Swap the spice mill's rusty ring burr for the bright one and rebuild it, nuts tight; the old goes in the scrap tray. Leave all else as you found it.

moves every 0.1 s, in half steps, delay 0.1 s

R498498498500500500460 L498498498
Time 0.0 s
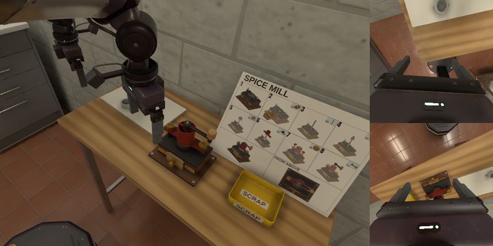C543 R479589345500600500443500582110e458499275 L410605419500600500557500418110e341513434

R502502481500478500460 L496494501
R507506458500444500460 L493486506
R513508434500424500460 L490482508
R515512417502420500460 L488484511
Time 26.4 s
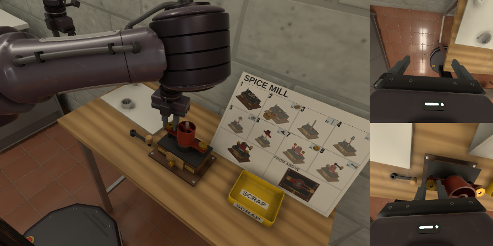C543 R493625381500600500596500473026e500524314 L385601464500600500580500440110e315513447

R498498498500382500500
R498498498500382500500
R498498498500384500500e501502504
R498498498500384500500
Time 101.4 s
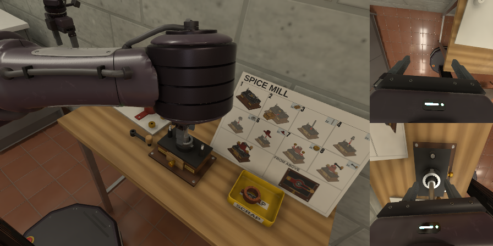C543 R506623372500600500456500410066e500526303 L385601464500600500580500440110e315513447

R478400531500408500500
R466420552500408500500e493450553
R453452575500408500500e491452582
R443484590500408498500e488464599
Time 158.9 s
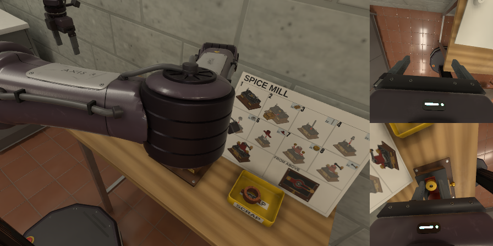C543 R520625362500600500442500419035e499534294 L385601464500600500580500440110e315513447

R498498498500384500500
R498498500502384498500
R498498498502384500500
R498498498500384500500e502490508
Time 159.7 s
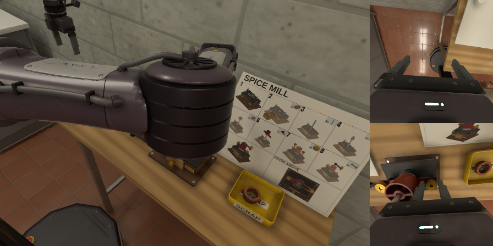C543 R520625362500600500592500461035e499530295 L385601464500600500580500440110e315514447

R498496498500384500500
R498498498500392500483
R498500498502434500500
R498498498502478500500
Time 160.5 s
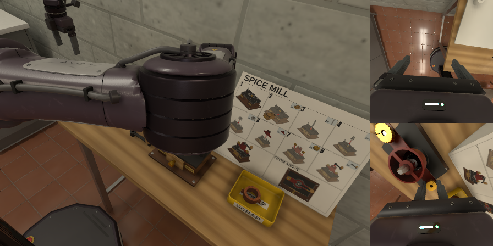C543 R520625362500600500594500534026e499530295 L385601464500600500580500440110e315514447

R498498498500550500500e502496512
R498498498500594500500
R498498498500612500500
R498498498500616500500
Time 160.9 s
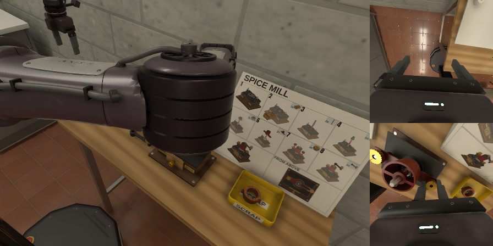C543 R520625362500600500599500486026e499530295 L385601464500600500580500440110e315513447

R498498498500616500500
R498498498500616500500e502500510
R498498498500616500500
R498498498500616502500
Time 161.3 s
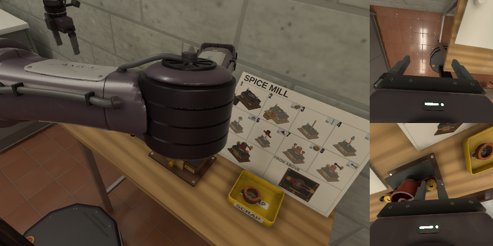C543 R520625362500600500551500414026e499531295 L385601464500600500580500440110e315513447

R498498498500618502500
R498498498500618500500
R498498498500616500500e501498506
R498498498500616500500
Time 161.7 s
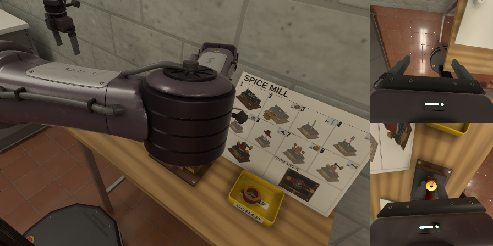C543 R520625362500600500454500411026e499533294 L385601464500600500580500440110e315513447

R498498498500616500500
R498498498500616500500
R498498498500616500500
R498498498500616500500e502504508
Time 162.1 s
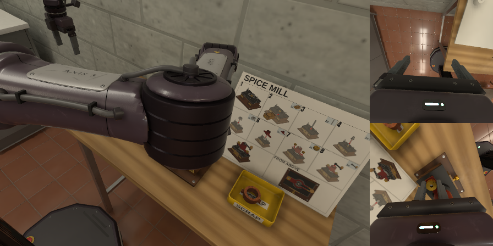C543 R520625362500600500402500480026e499535294 L385601464500600500580500440110e315513447

R498498498500616500500
R498498498500616500500
R498498498500616500500e501504506
R498498498500618500500
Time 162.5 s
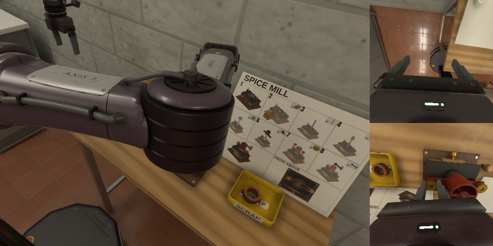C543 R520625362500600500416500555026e499536294 L385601464500600500580500440110e315513447

R498498498500618500500
R498498498500608500510e501502506
R498498498500566500509
R498498498500522500500
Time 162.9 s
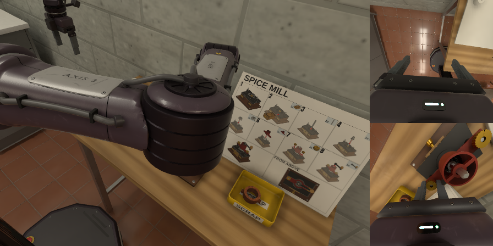C543 R520625362500600500484500599026e499536294 L385601464500600500580500440110e315513447

hold
hold
hold
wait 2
R498498498500450500500
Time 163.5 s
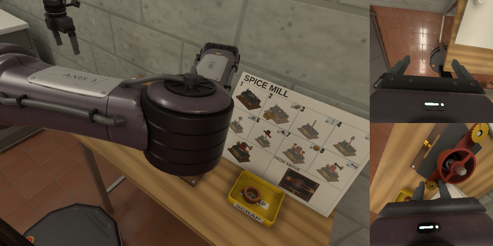C543 R520625362500600500488500599035e499536294 L385601464500600500580500440110e315513447

R498498498500400500500
R498498498500386500500e501490506
R498498498500384500500
R498498500502384500500
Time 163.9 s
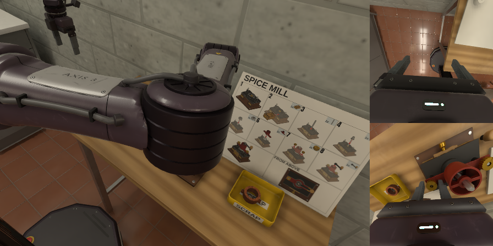C543 R520625361500600500434500575035e499536294 L385601464500600500580500440110e315513447

R498500498500384500500
R498498498500384498500
R498498498500384498500e502490508
R498498498500384500500
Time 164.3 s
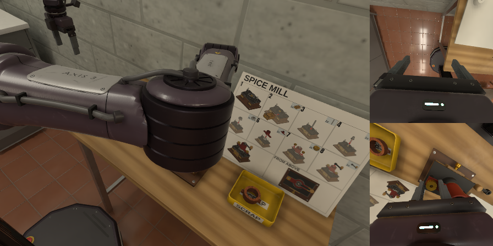C543 R520625362500600500400500495035e499535294 L385601464500600500580500440110e315513447

R498498500500384500500
R498498498500384500500
R498498498500384500500e501488506
R498498500502384500500
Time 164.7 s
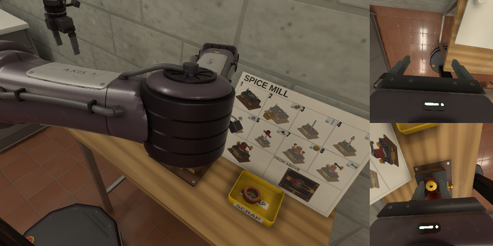C543 R520625361499600500451500413035e499533294 L385601464500600500580500440110e315513447

R498496500502382498500
R498498498500384498500
R498498498500384500500
R498498498500384500500e502490508
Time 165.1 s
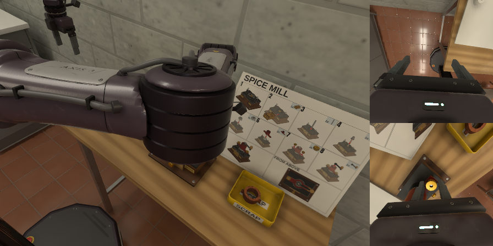C543 R520625362500600500538500407035e499532295 L385601464500600500580500440110e315513447

R498498498500384500500
R496498499500384500500
R498498498500384500500e501488512
R498498498500384500500
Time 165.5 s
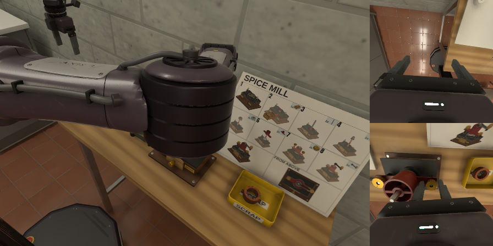C543 R520625362500600500592500461035e499531295 L385601464500600500580500440110e315513447

R498498500502392500483
R498498498502434500500
R500498498500478500500
hold
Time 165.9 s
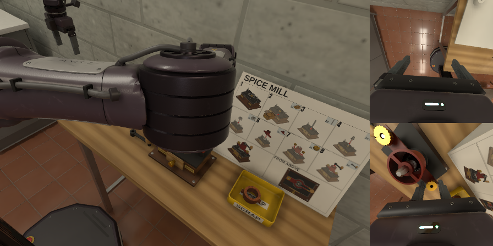C543 R520625362500600501594500534035e499529295 L385601464500600500580500440110e315514447

R498500498
hold
R498498498500508498500
R498500498500550500500
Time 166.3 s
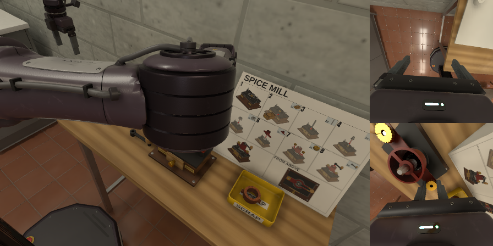C543 R520625362500600500594500533026e499529295 L385601464500600500580500440110e315514447

R498500498500594500490
R498500498500614500500e502500508
R498500498500616500500
R498500498500616500500
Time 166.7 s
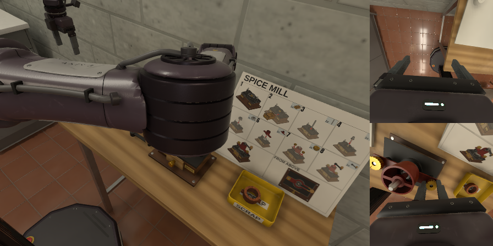C543 R520625362500600500593500464026e499530295 L385601464500600500580500440110e315514447

R498500498500616500500
R498500498500616500500
R498500498500616500500e502500508
R498500498500616500500
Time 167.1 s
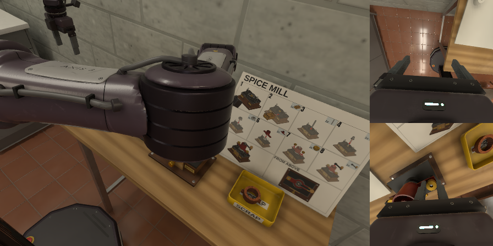C543 R520625362500600500541500409026e499532294 L385601464500600500580500440110e315514447

R498500498500616500500
R498500498500616500500
R498500498500616500500
R498500498500618500500e502500508
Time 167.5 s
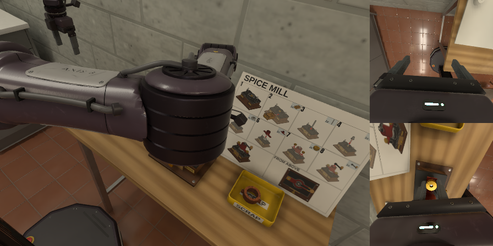C543 R520625362500600500455500411026e499533294 L385601464500600500580500440110e315514447

R498500498500618500500
R498500498500616500500
R498500498500616500500
R498500498500616500500
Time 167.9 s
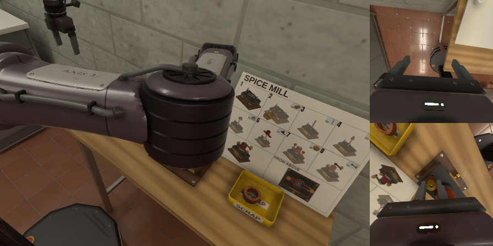C543 R520625362500600500402500480026e499534294 L385601464500600500580500440110e315514447

R498500498502616500500e500500502
R498500498502616500500
R498500498500616500500
R498500498500616502500
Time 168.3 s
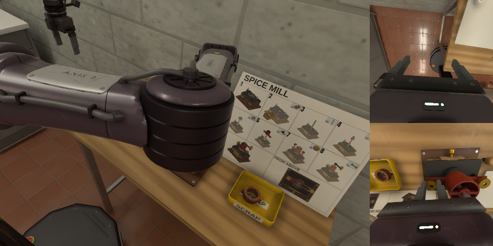C543 R520625362500600500431500572026e499536294 L385601464500600500580500440110e315513447

R498500498500608502510
R498500498500568500509
hold
hold
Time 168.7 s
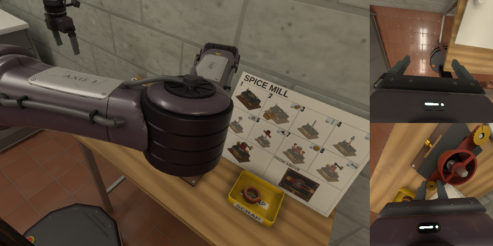C543 R520625362500600500487500599026e499537294 L385601464500600500580500440110e315513447

R498498498500500500500
hold
hold
hold
R498498498500450500500e503492503
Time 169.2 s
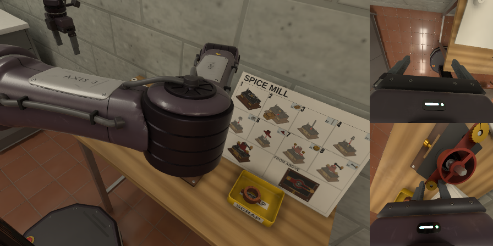C543 R520625362500600500488500599035e499537294 L385601464500600500580500440110e315513447

R498498498500400500500
R498498500500384500500
R498500500500384500500
R498500498500384500500e501490506
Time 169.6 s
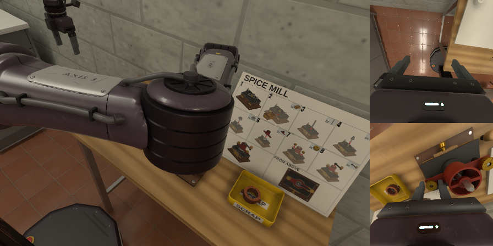C543 R520625362500600500433500575035e499536294 L385601464500600500580500440110e315513447

R498498498500384500500
R498496498500384500500
R498498498500384500500
R498498498500384500500
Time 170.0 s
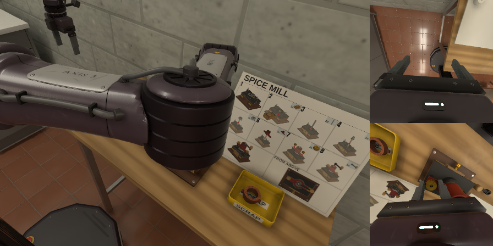C543 R520625362500600500400500495035e499535294 L385601464500600500580500440110e315513447

R498498498502384498500e501492504
R498500498502384498500
R498500498500384500500
R498498498500384500500e501490514
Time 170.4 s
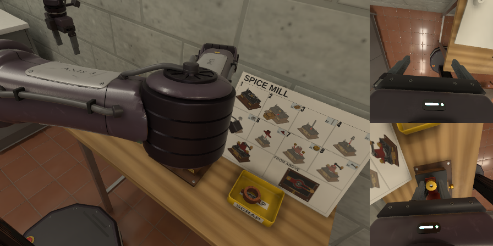C543 R520625362500600500442501419035e499534294 L385601464500600500580500440110e315513447

R498496500500384500500
R498496500500384498500
R498498498500384498500
R498498498500384500500
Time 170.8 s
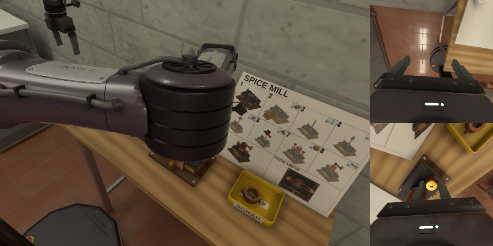C543 R520625362500600500538500407035e499532295 L385601464500600500580500440110e315514447

R498498498500384500500e501490506
R498498498500384500500
R498500498500384500500
R498500498500384500500e502492508
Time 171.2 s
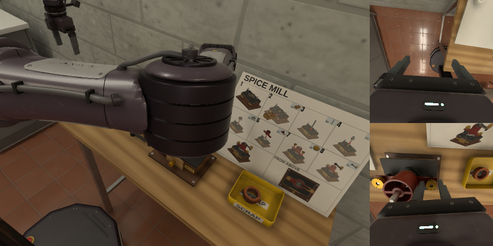C543 R520625362500600500596500472035e499531295 L385601464500600500580500440110e315513447

R498498498500392500483
R498498500500434500500
R498498498500478500500
hold
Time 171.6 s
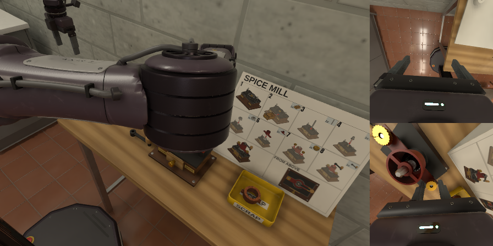C543 R520625362500600500594500534032e499529296 L385601464500600500580500440110e315513447

hold
hold
R498498498500508500500
R498498498500550500500
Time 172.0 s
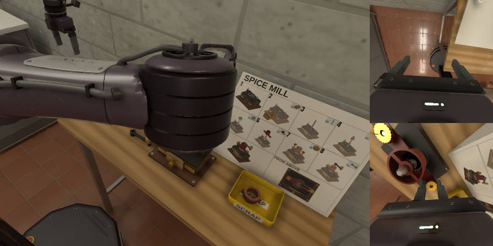C543 R520625362500600500594500534026e499529296 L385601464500600500580500440110e315513447

R498498498500594500500e501500504
R498498498500612500500
R498498498500616500500
R498498498500616500500
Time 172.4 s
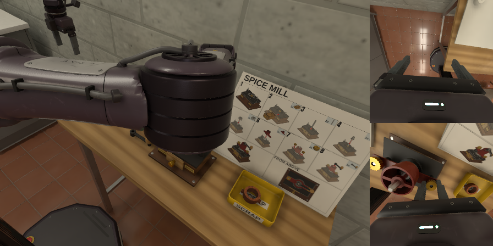C543 R520625362500600500597500475026e499530295 L385601464500600500580500440110e315513447

R498498498500616500500e501500506
R498498498500616500500
R498498498500616500500
R498498498500616500500
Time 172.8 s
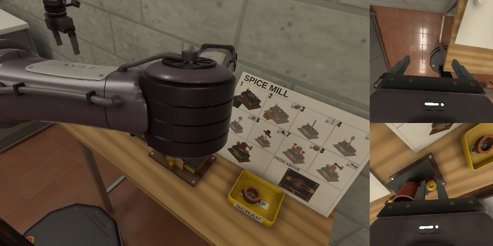C543 R520626362500600500541500409026e499532295 L385601464500600500580500440110e315514447

R496498499500616500500
R496498499500616500500e502502502
R496498499500616500500
R498498498500618500500
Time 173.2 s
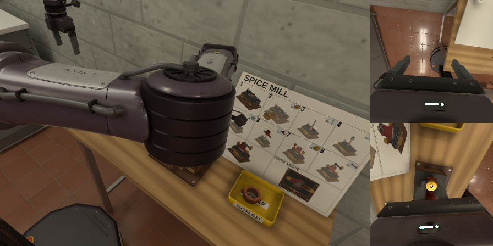C543 R520626362500600500455500411026e499533294 L385601464500600500580500440110e315513447

R498498498500618500500
R498498498500616500500e501502504
R498498498500616500500
R498498498500616500500
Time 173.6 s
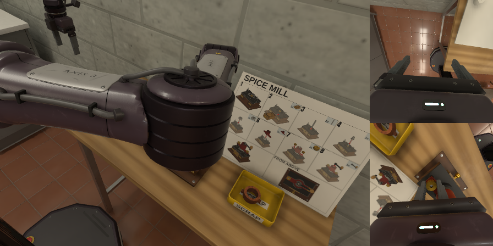C543 R520626362500600500402500480026e499535294 L385601464500600500580500440110e315513447

R498498498500616500500
R498498498500616500500e501502506
R498498498500616500500
R498498498500616500500
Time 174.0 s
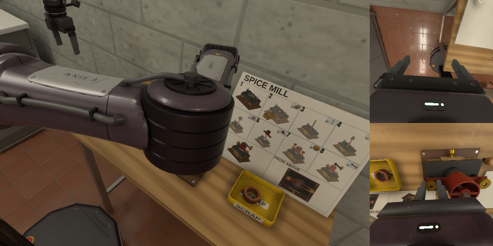C543 R520626362500600500431500572026e499536294 L385601464500600500580500440110e315513447

R498498498500608500510
R498498498500568500509
hold
hold
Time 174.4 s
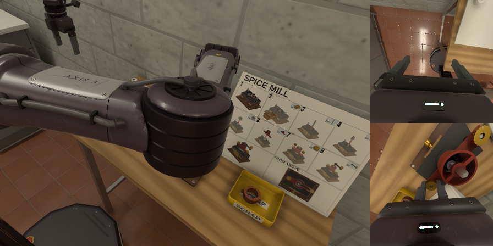C543 R520626362500600500487500599026e499537294 L385601464500600500580500440110e315513447

R498498498500500500500
Re502492508 Le506500501
hold
hold
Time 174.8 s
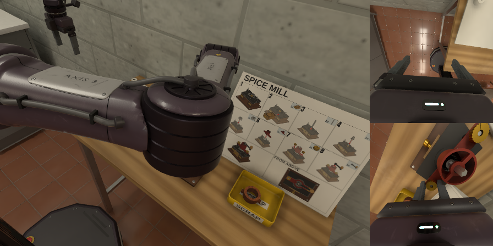C543 R520626361500600500488500599035e499537294 L385601464500600500580500440110e315513447

hold
hold
R498498500500450500500
R498498500500400500500
R498498498500386500500
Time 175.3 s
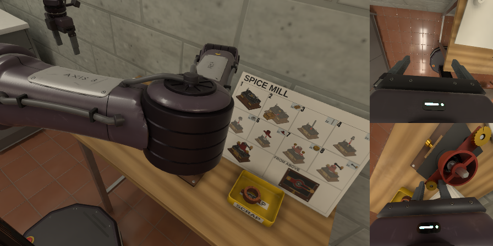C543 R520626362500600500472500596035e499536294 L385601464500600500580500440110e315513447

R498498498500386500500
R498498498500384500500e502490508
R498498498502384500500
R498498498502386500500
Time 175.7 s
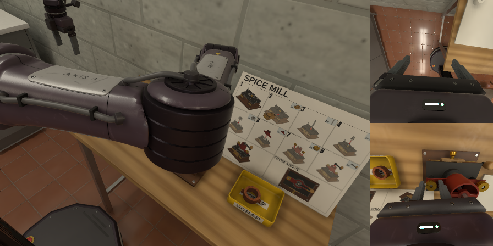C543 R520626362500600500408500539035e499535294 L385601464500600500580500440110e315513447

R497500497500386498500
R498498498500384498500e502490508
R498498500500384500500
R498498500500384500500
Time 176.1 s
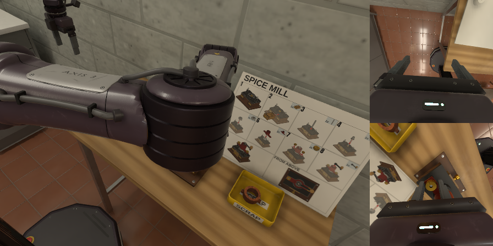C543 R520626361500600500412500453035e499534294 L385601464500600500580500440110e315513447

R498498498500384498500
R498498498500384498500e501488506
R498498498500386500500
R498498498500386500500
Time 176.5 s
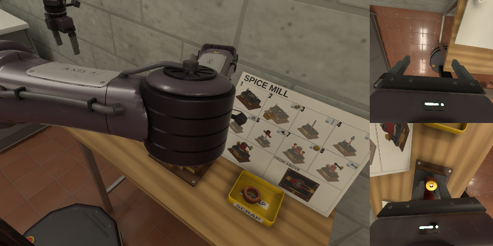C543 R520626362500600500481500402035e499533295 L385601464500600500580500440110e315513447

R498498498500384500500
R498498500500384500500
R498498500502384500500e501490506
R498498498502384500500
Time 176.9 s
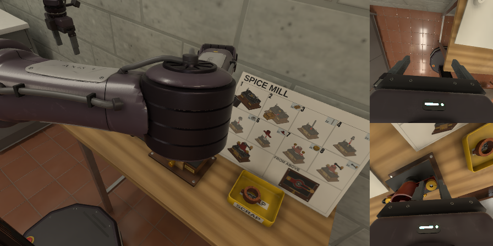C543 R520626362500600500564500423035e499532295 L385601464500600500580500440110e315513447

R498498498500384500500
R498500498500386500500e501486514
R500498498500386498500
R498496498500384498500
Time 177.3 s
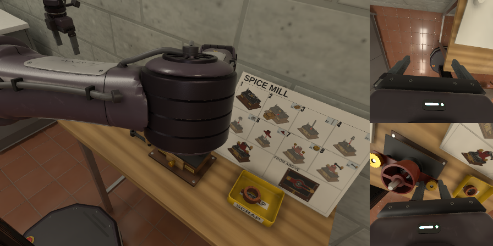C543 R520626362500600500600500502035e499529296 L385601464500600500580500440110e315513447

R496498499500384500500
R498498498500384500500
R500498498500394500465
R498498498500434500500
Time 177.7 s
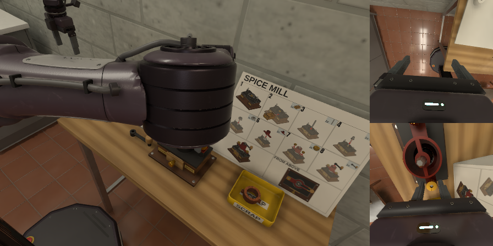C543 R520626362500600500553500585035e499528296 L385601464500600500580500440110e315513447

R498498498500478500500
hold
hold
hold
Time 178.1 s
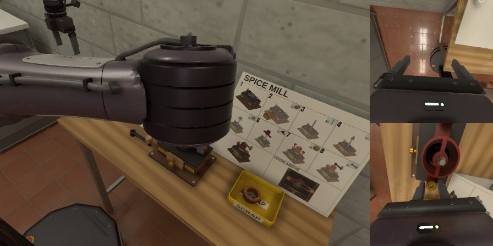C543 R520626362500600500535500594027e499528296 L385601464500600500580500440110e315513447

hold
hold
R498498498500548500500e502496508
R498498498500598500500
R498498498500612500500
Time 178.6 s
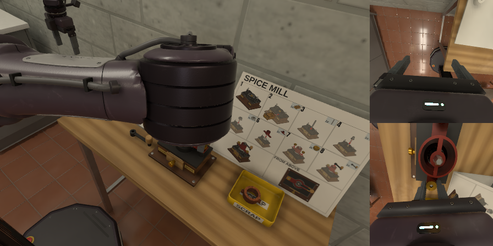C543 R520626362500600500549500587026e499528296 L385601464500600500580500440110e315513447

R498498498500614500500
R498498498500614500500e502502508
R498498498500614500500
R498498498500614500500
